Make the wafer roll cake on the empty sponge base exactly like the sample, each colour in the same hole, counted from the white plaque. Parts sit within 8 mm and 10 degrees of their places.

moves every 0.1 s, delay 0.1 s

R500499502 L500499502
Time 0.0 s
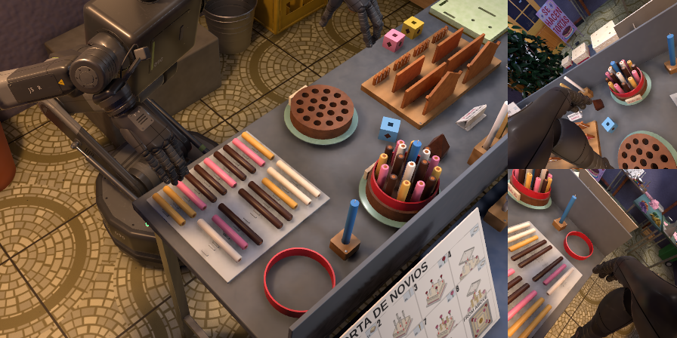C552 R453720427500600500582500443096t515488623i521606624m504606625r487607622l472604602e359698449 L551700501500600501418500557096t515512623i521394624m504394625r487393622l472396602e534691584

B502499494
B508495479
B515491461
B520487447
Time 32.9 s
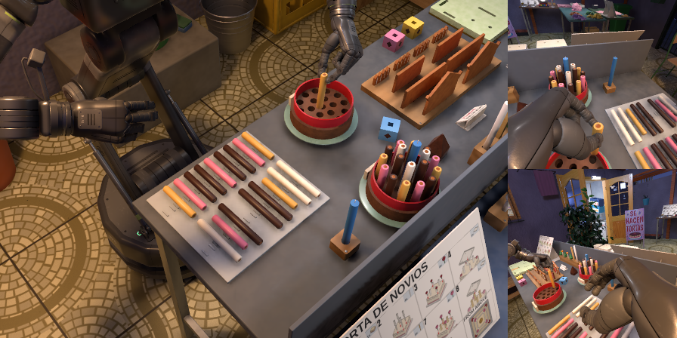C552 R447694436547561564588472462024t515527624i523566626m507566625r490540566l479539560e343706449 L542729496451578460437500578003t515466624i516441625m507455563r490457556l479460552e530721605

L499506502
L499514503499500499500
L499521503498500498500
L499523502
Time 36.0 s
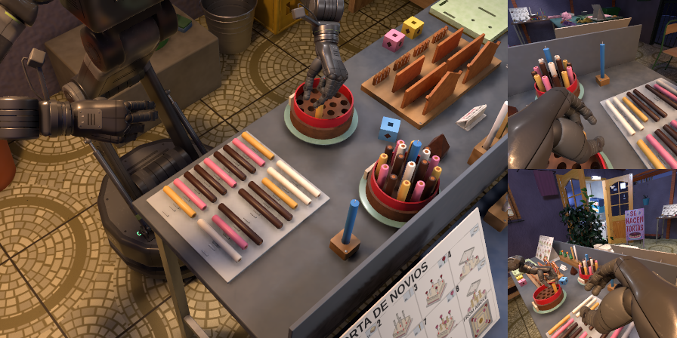C552 R447694436547561564588472462024t515527624i523566626m507566625r490540566l479539560e343706449 L533745492460584463446511584010t515471624i515435625m507457570r490459561l478461557e524729605

L448509475500517475500
L446509475500517474500m500500501l501500502
L446510475500518474500r500500501
L447511475500517474500
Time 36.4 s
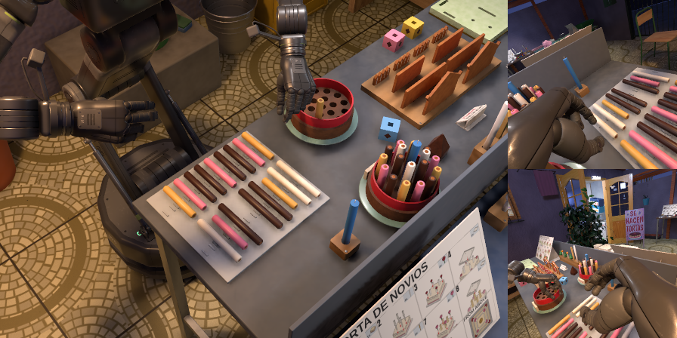C552 R447694436547561564588472462024t515527624i523566626m507566625r490540566l479539560e343706449 L515749483482594470472525593011t515471624i515435625m506456573r490460565l479461559e521733595

L447512475500517474500
L447513476500517474500
L447514476500517474500
L447516476500518474500
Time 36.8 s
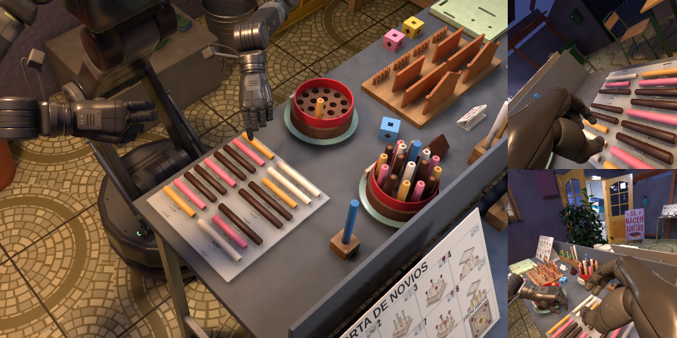C552 R446694436547561564588472462024t515527624i523566626m507566625r490540566l479539560e343706449 L495754473509595471503529596010t515471624i515435625m506457574r490460566l479461559e516738582

L447516477500517475500
L447517477500517475500e480502462
L448517478500517475500e479500461
L449518477500518474500
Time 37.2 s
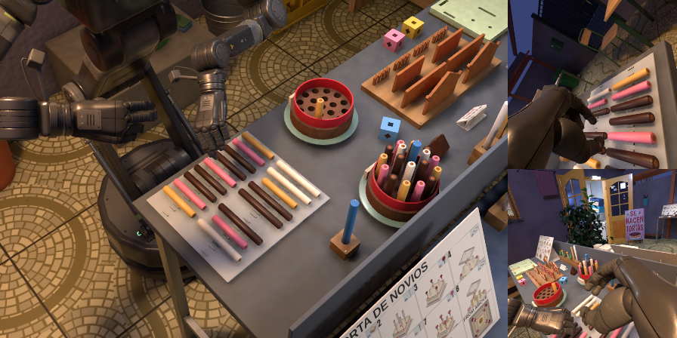C552 R446694436547561564588472462024t515527624i523566626m507566625r490540566l479539560e343705449 L476760464533588466533523591010t515471624i515435625m506457574r490460566l479461559e507741568

L450518478501517475500
L452518479500516477500
L458516482500514480500
L466515486500512483500
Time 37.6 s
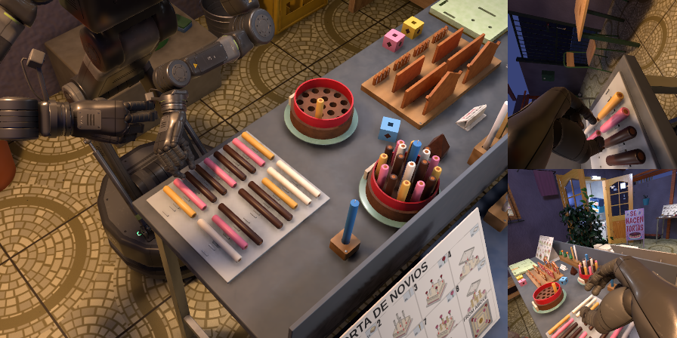C552 R446694436547561564588472462024t515527624i523566626m507566625r490540566l479539560e343705449 L457766455552573457558507581010t515471624i515435625m506457574r490460566l479461559e498740554

L476512490500509488500
L485511495500505493500
L493507498
L497503500500501500500
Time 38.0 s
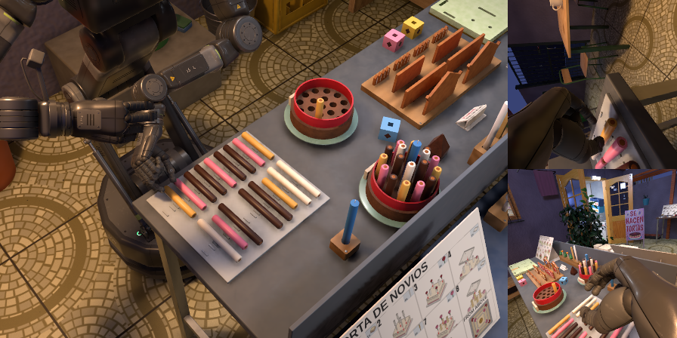C552 R446694436547561564588472462024t515527624i523566626m507566625r490540566l479539560e343705449 L447771450559563450568495573010t515471624i515435625m506457574r490460566l479461560e491740547

hold
L501499501
hold
hold
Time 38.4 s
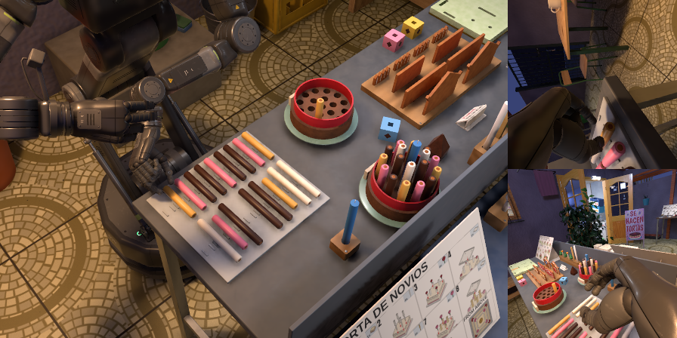C552 R447694436547561564588472462024t515527624i523566626m507566625r490540566l479539560e343705449 L446772450559563449568495573010t515471624i515435625m506457574r490460566l479461560e490740547

hold
L501499501
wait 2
L501503501
L501508501
L501511501
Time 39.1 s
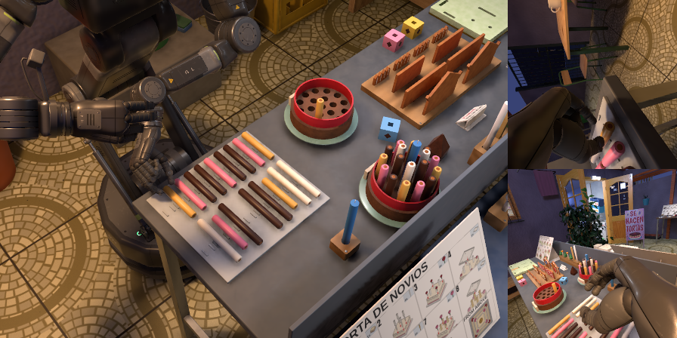C552 R446694436547561564588472462024t515527624i523566626m507566625r490540566l479539560e343705449 L446773450559563449568495573010t515471624i515435625m506457574r490460566l479461560e490740547

L500510501500501500500
L500506501
hold
hold
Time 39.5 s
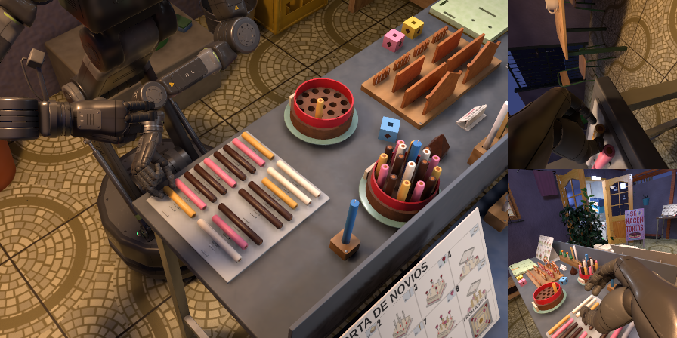C552 R446694436547561564588472462024t515527624i523566626m507566625r490540566l479539560e343705449 L446777450558563449569495572011t515472624i515435625m506457574r490460566l479461560e489741548

hold
L500500500t500501500i500504500
hold
Li500504500
L501500501i500505500
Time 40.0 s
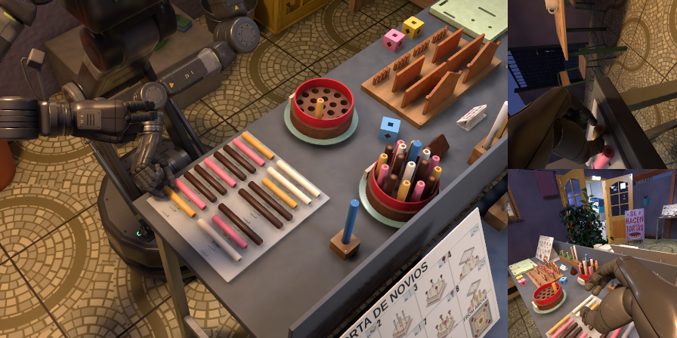C552 R446694436547561564588472462024t515527624i523566626m507566625r490540566l479539560e343705449 L446777450558563449569495572010t514472624i515437625m506457574r490460566l479461560e489741548

hold
Li501505500
Li501505500
Li500502499
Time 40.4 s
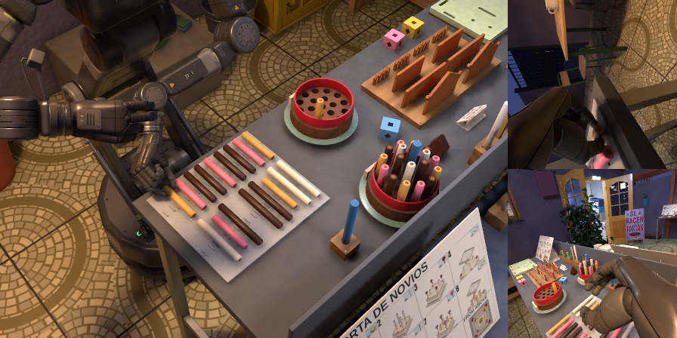C552 R446694436547561564588472462024t515527624i523566626m507566625r490540566l479539560e343705449 L446777450558563449569495572009t514473624i516442626m506456574r490460566l479461560e489741548

Lt501494499i501505498m500500499r500499499l500500499
Lt501489498i501508497m500500497r500500497l500500497
Lt502487497i502510496
L500498501m500500497r500500497
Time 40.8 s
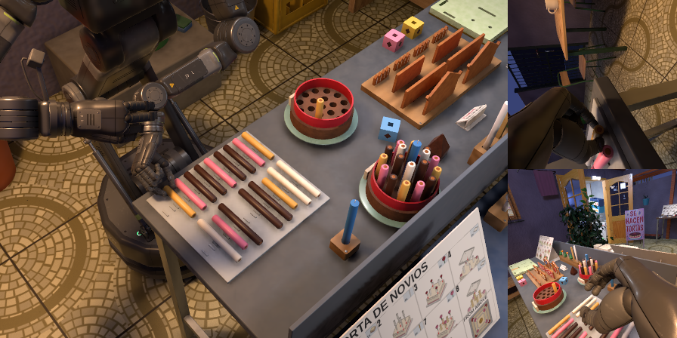C552 R446694436547561564588472462024t515527624i523566626m507566625r490540566l479539560e343705449 L446777450558563449569495572007t515472624i516444625m506456573r490460565l479461558e489741548

L500491501i502511496m500500497r500500497l501499498
L501483501m500500497l501499498
L508477502499498503500i501510497m500500497r500500497l501499498e510494497
L517477505500496506500m500500497r500500497l500500498
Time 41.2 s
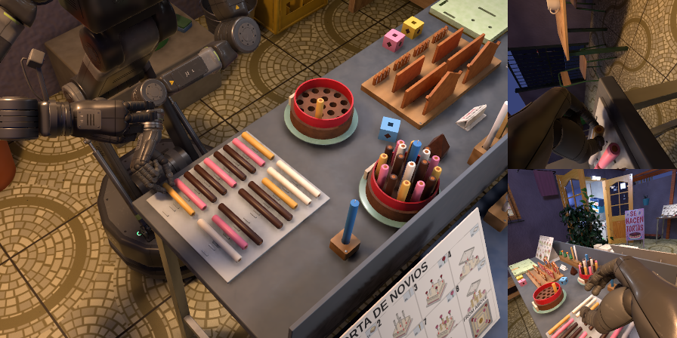C552 R446694436547561564588472462024t515527624i523566626m507566625r490540566l479539560e343705449 L446773450558563449569495572004t515470624i517445625m506456569r490460561l479460555e490740547

L529476508500493510500
L538474511500490514500m500500497r500499497l500500498
L546472514500488517500
L550472516500487519500
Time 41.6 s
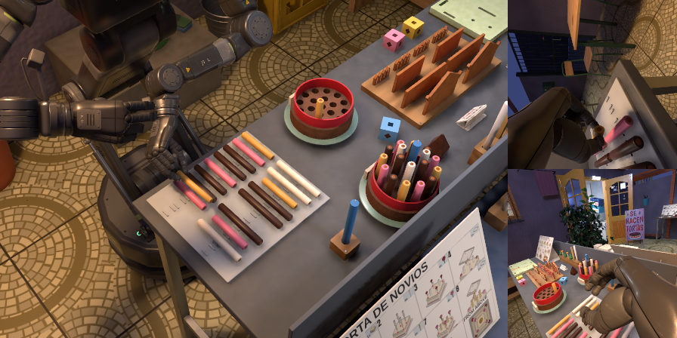C552 R447694436547561564588472462024t515527624i523566626m507566625r490540566l479539560e343705449 L457764453553571454562505579004t515470624i516446625m506456566r490460558l478460553e498739551

L553471517500486520500t501489497m500499498r500499499l500499499
L553472518500486520500
L553472519500486520500
L553472520500485520500t500489497m500500499r499499499l500499499e527490526
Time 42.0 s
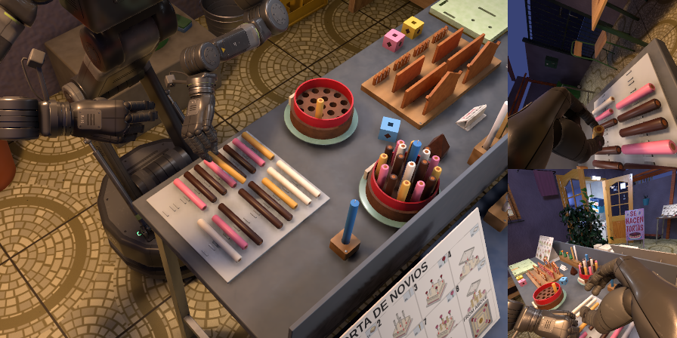C552 R447694436547561564588472462024t515527624i523566626m507566625r490540566l479539560e343705449 L477754460539584463543518588005t515470624i516446625m506455563r490459557l478459552e509738561

L552473520500485521500
L553473521500485521500
L553474523501486521500
L553475524501486521500
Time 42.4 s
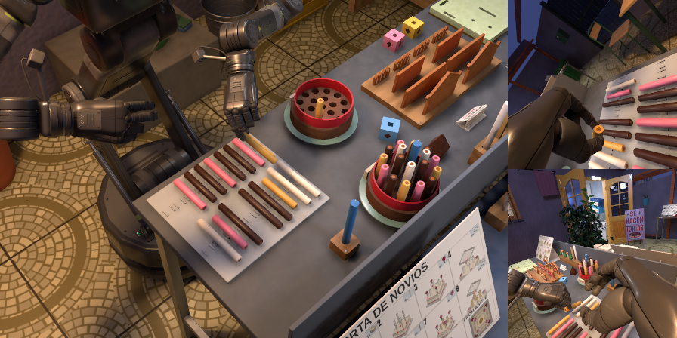C552 R447694436547561564588472462024t515527624i523566626m507566625r490540566l479539560e343706449 L496745467521593469519527595005t515470624i516445625m506455563r490458556l478458551e519734572

L552476525500486521500
L553477526500485522500
L552477527500485522500
L552478528500485522500
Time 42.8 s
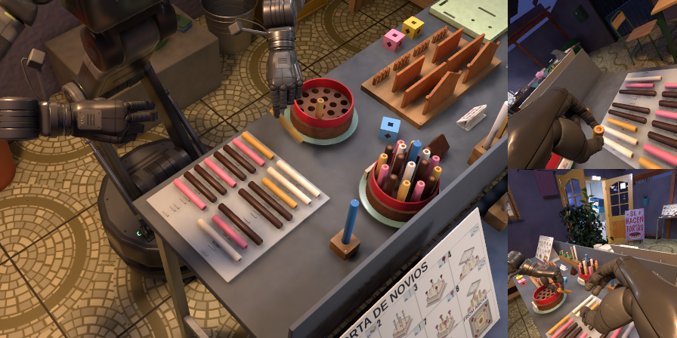C552 R447694436547561564588472462024t515527624i523566626m507566625r490540566l479539560e343706449 L513737475502596472496528596005t515470624i516445625m506455563r490458556l478458551e526729583

L552479530500485521500
L552480531501485521500
L551480532501485521500
L550481533500486522500
